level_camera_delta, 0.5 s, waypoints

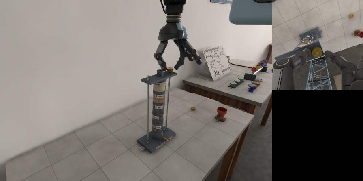R 150 188 668, 1 100 0, 96 -1 27, 38, tips 0 -31 176, 30 125 157, 0 30 178, -30 124 157. Base. Camera 568, -1 42 91, 100 2 0

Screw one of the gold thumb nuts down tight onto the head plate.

R500507500500412500501t500499500i500499500m500501500r500500500 B500500500
